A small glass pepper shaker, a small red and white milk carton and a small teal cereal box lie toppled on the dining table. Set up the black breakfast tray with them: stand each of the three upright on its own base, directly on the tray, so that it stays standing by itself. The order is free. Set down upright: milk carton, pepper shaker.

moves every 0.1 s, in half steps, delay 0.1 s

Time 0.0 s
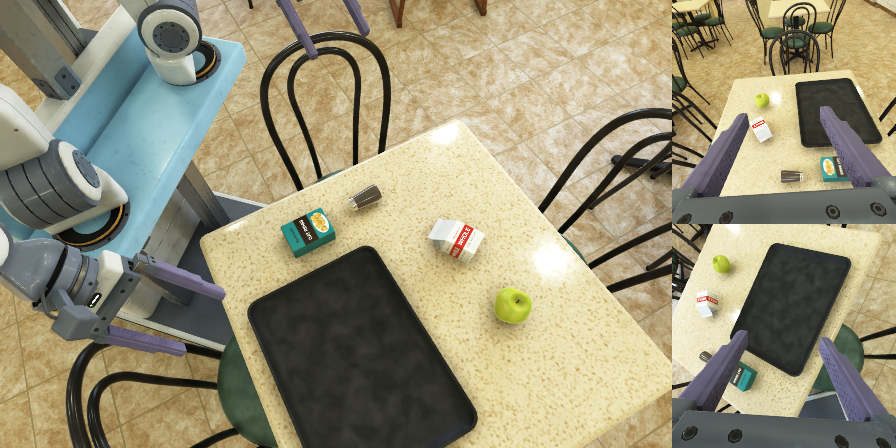C563 R448632279559580492439538430080e383539338 L495610380544541421413501452080e411538415

hold
L502504498504502500500
L504510496508506497500
L509520491518512495500
L515532487528520492500
L521540485533524490500
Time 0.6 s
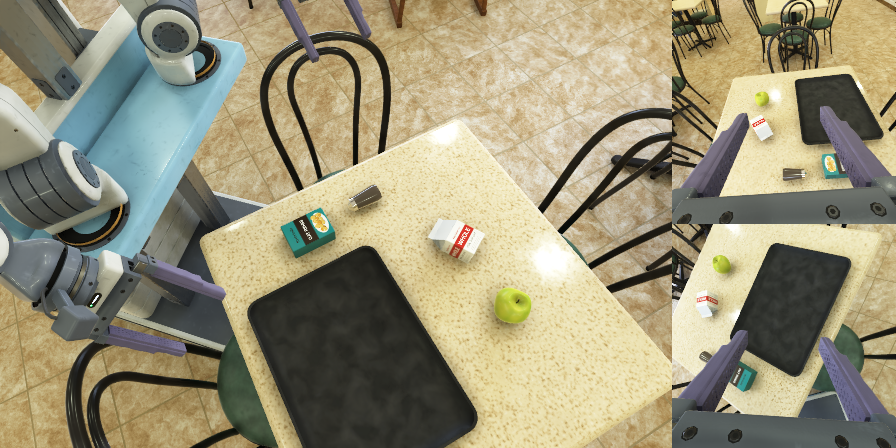C563 R448632279559580492439538430080e383539338 L496612379543544421411504454080e412538415

L523546483537528488500
L525548480539528485500
L525548480539530483500
L525548480539530481500
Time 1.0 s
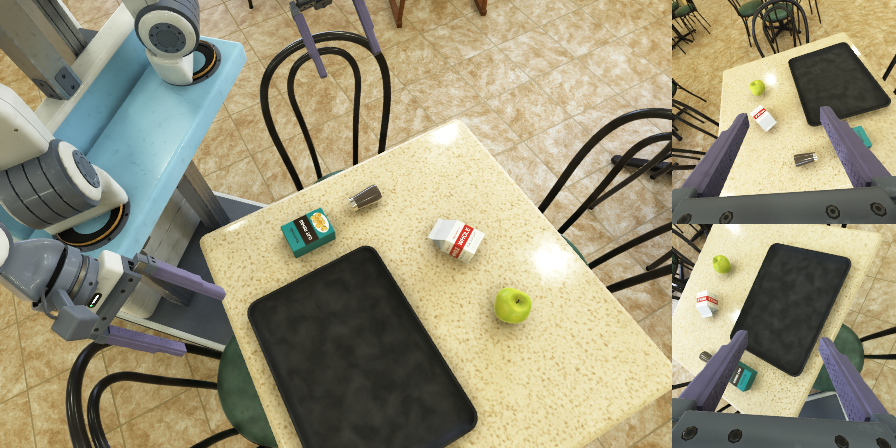C563 R448632279559580492439538430080e383539338 L499619376535557425406517469080e419538416

L527548482539530481500
L527548482539530481500
L527548482539530479500
L527546482537530480500
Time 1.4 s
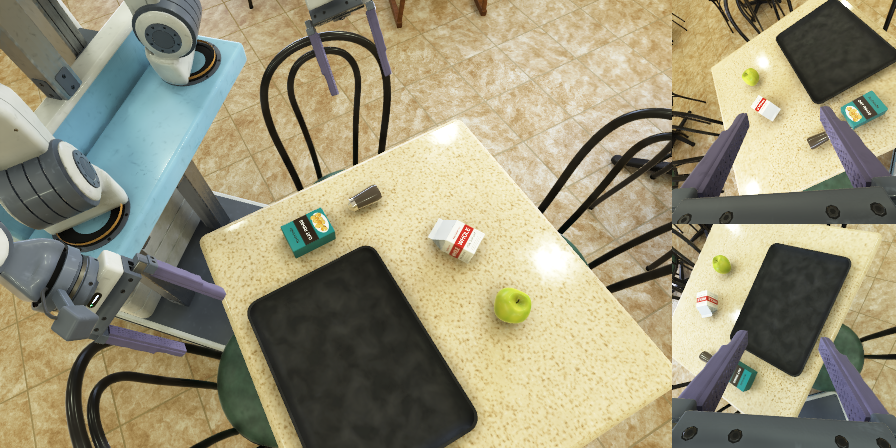C563 R448632279559580492439538430080e383539338 L503627373529569434405531490080e426539416

L527546482537530478500
L529546482535530478500
L531546482535532478500
L531548482535532478500
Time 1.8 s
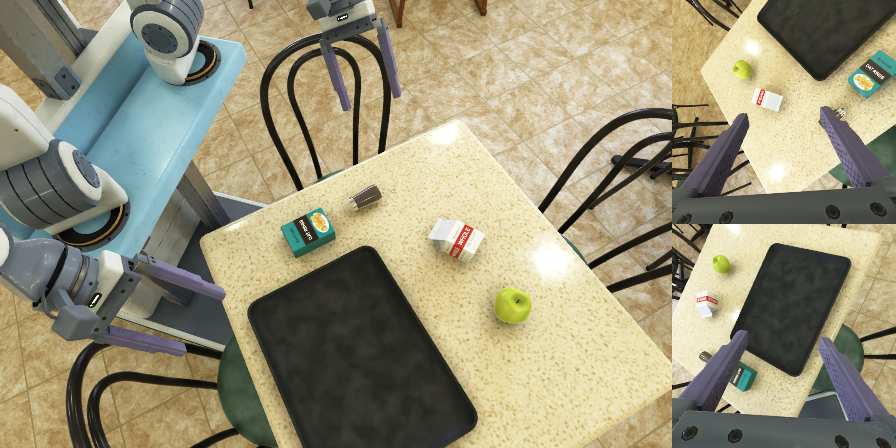C563 R448632279559580492439538430080e383539338 L508634371527578444410541513080e432540414

L531548482535532476500
L531546482533532476500
L531546482533532476500
L533546482533532476500
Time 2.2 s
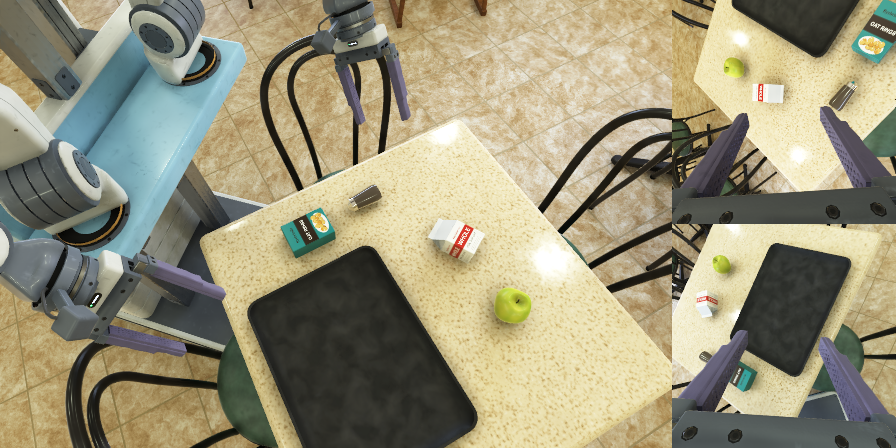C563 R448632279559580492439538430080e383539338 L512642368529584454420547537080e439542410

L533546480533534476500
L533546480530534474500
L533546480530534474500
L533546480528534474500
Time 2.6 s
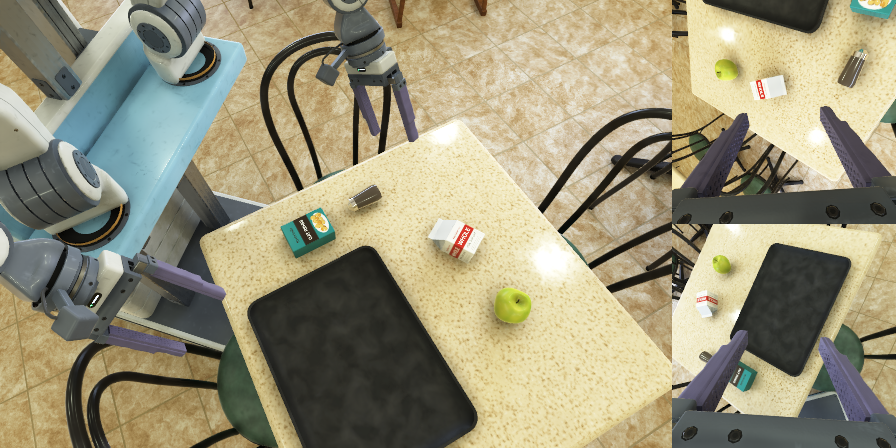C563 R448632279559580492439538430080e383539338 L518649365532588464435548559080e445545405

L535546478528534474500
L535546478528536474500
L535548476528536474500
L537548476526536472500
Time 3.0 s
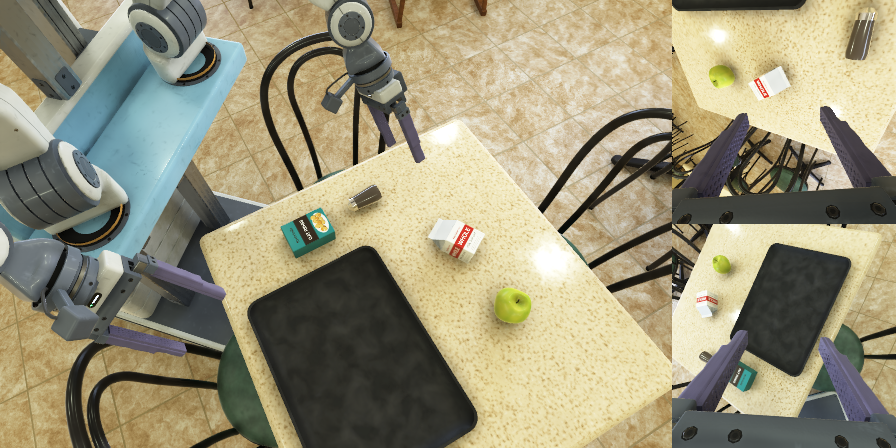C563 R448632279559580492439538430080e383539338 L523657361539588471455545577080e452548400

L536548474526536472500
L536548474524536472500
L536548474524538472500
L538548474522538473500
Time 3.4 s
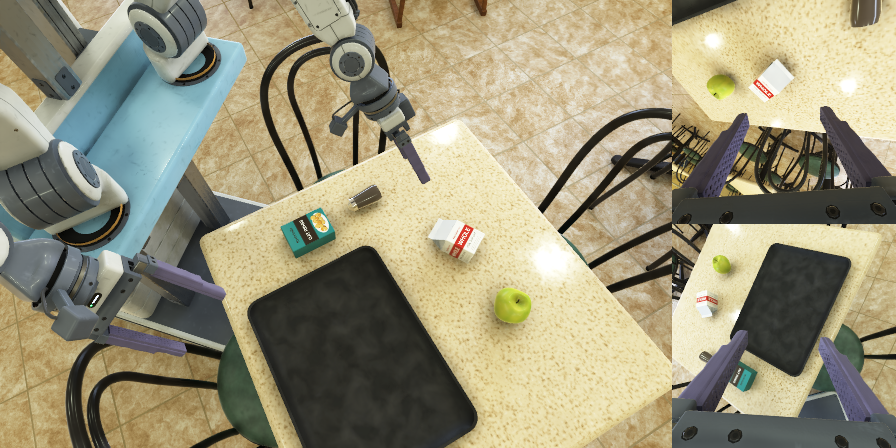C563 R448632279559580492439538430080e383539338 L529665358546585476478537590080e458554394

L538550472522538473500
L538550470520538471500
L540552469520538471500
L540552469518538469500
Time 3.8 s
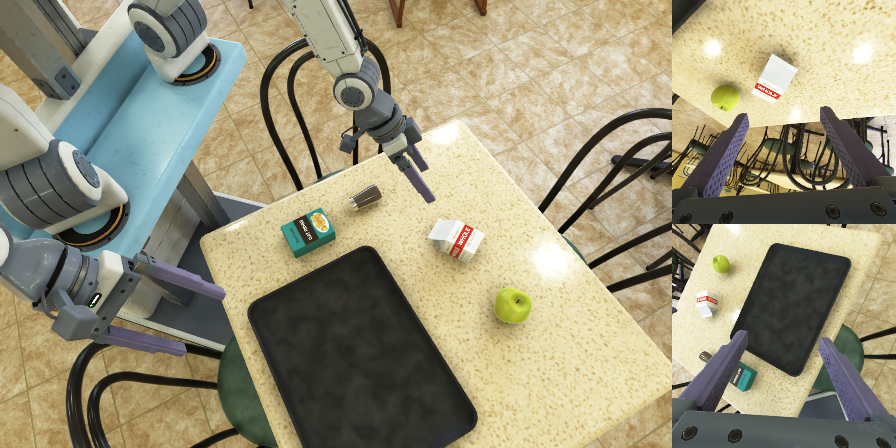C563 R448632279559580492439538430080e383539338 L535673353554581476503527596080e465560389

L540554467516540469500
L540554465514540469500
L542554465514540469500
L542552465512538469500
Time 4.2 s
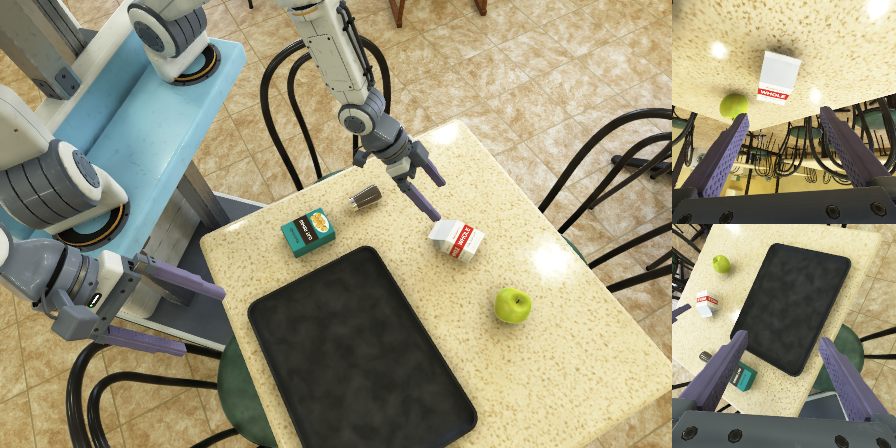C563 R448632279559580492439538430080e383539338 L542681348561574471527515595080e472570384

L538550468508536469500
L532544472506530474500
L523532479503522480500
L513520485501514486500
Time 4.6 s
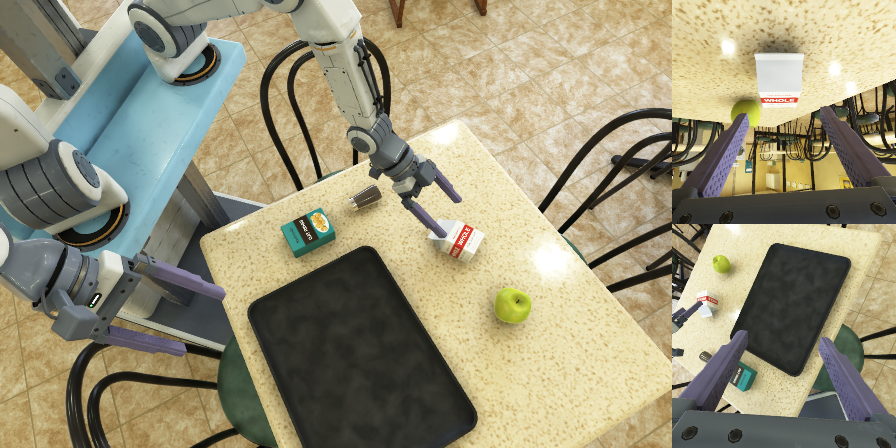C563 R448632279559580492439538430080e383539338 L548689343566565462547504588080e479581382

hold
hold
hold
hold
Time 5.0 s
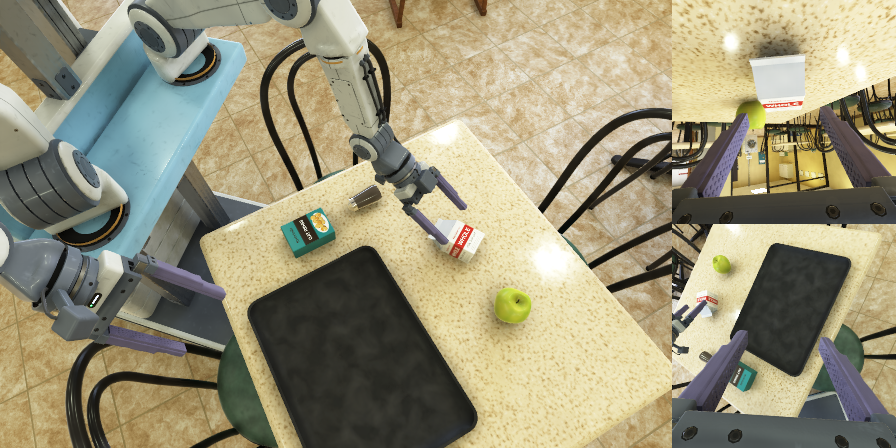C563 R448632279559580492439538430080e383539338 L550692341567561458553500585080e481585381

L504510496
L510522493500502500500
L517540487
L523552485
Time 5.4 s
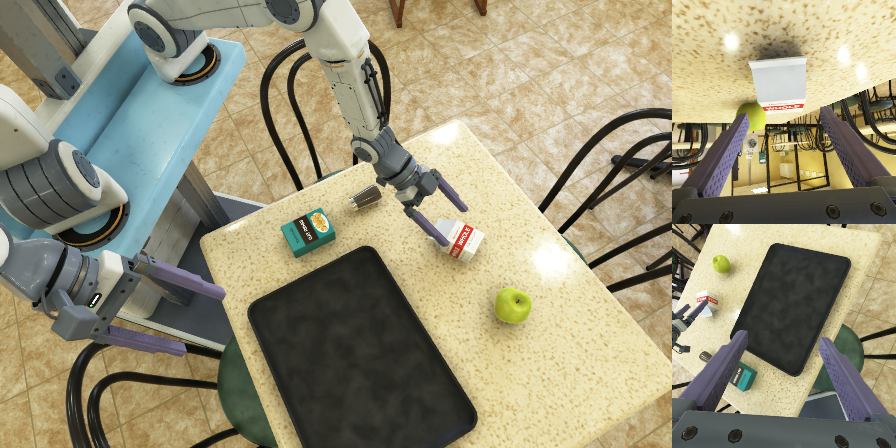C563 R448632279559580492439538430080e383539338 L551694340567561458553500585080e482587381

L527556480500502500500
L529556480
L525550482
L521542487
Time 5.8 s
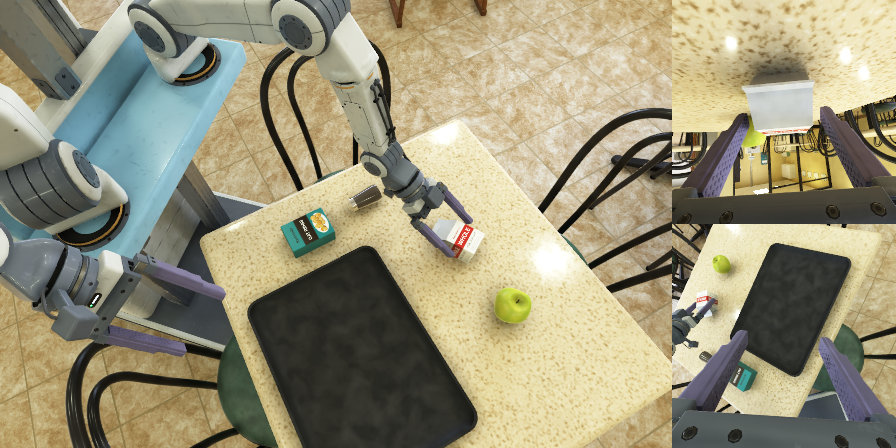C563 R448632279559580492439538430080e383539338 L555703337566561457554500584080e485596379

L515530489
L512520493
L506512496
L502506498500500500492
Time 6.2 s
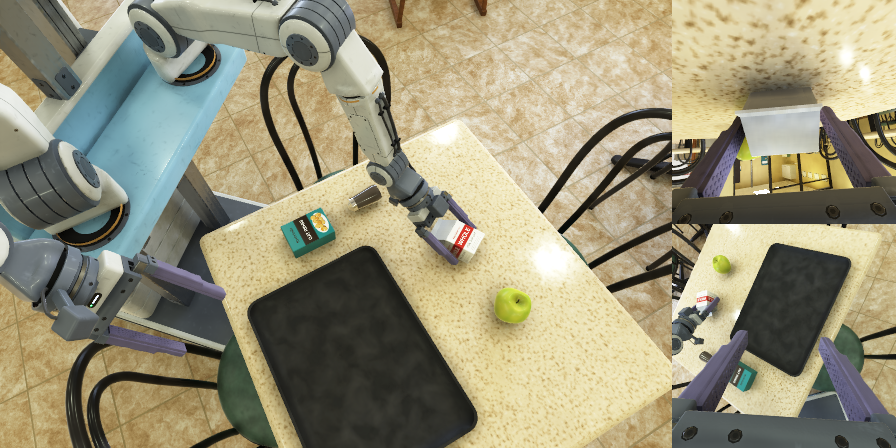C563 R448632279559580492439538430080e383539338 L557708336566561457554500584080e487602378

L500500500
L500498500
L500498500500500500492
hold
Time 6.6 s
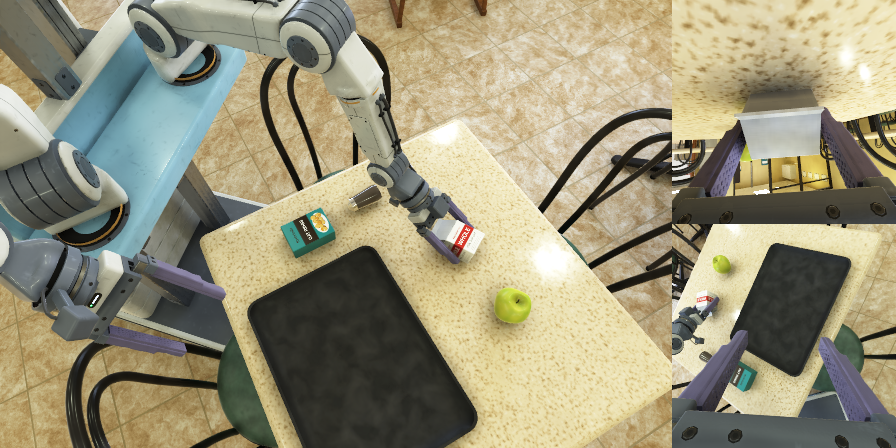C563 R448632279559580492439538430080e383539338 L558708336566561457554500584064e487603378

L500500500500500500492
hold
L500500500500500500492
hold
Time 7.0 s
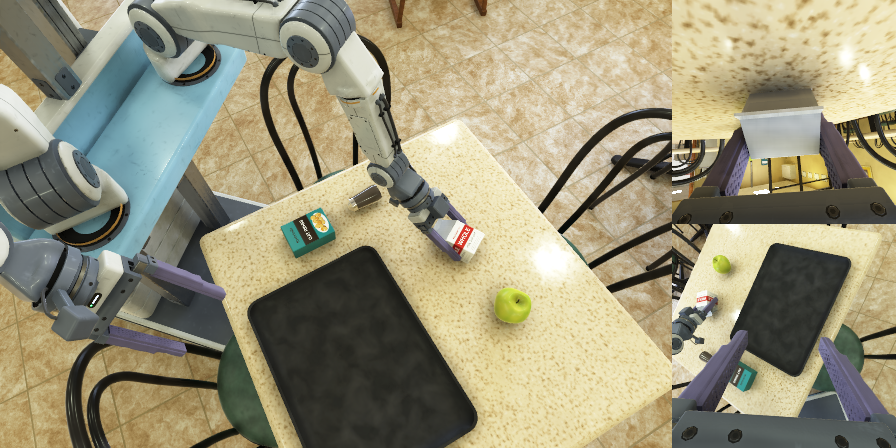C563 R448632279559580492439538430080e383539338 L558708336566561457554500584057e487603378

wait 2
L500484500
L500468500
L496450496504506500500
L488442495508512499500
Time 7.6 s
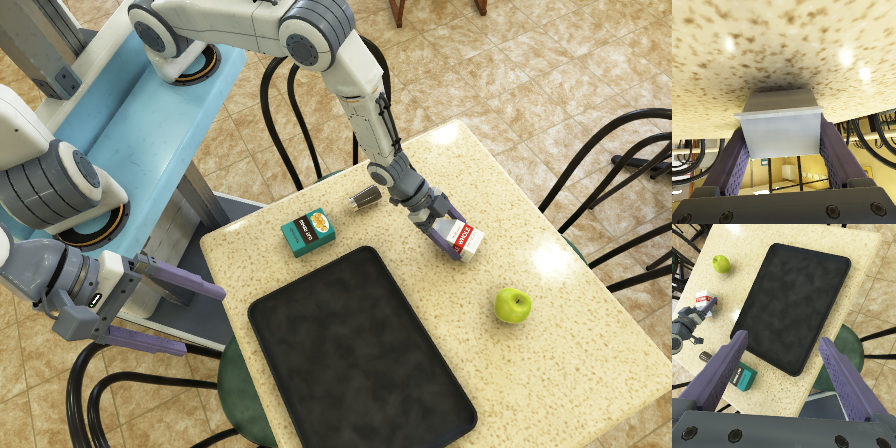C563 R448632279559580492439538430080e383539338 L558706336566562457554500584057e486601378

L475440490516522499500
L465442486524530498500
L457444483528536498500
L455448483530538496500
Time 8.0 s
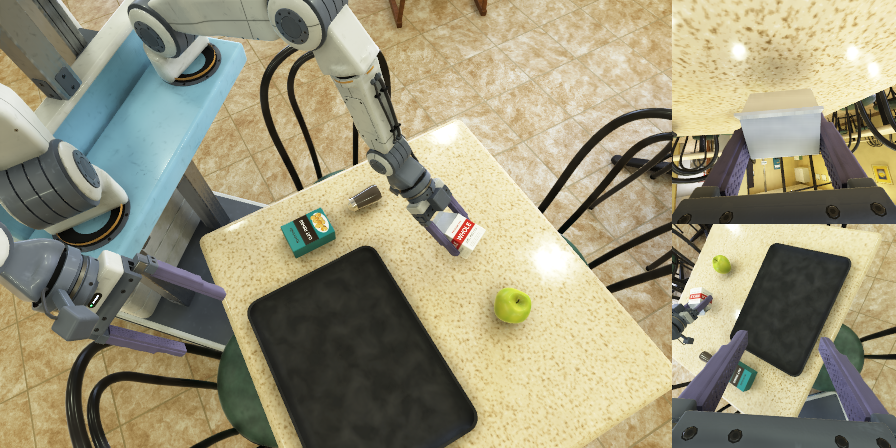C563 R448632279559580492439538430080e383539338 L555697334562564456562494578057e484592379

L455450483532540496500
L455452483532540494500
L455456485532540492500
L457460485532540492500
